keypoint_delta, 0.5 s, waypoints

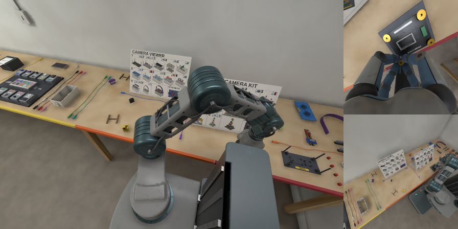R 337 669 316, 0 100 0, -2 0 -100, 13, tips 0 -15 157, 16 0 157, 0 17 157, -16 0 157. Base. Head -74 50. Camera 752, 0 77 64, 100 0 0

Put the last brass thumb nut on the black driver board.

R500505500500499486501499513t500505497i492503496m500491496r508503496 B500500500
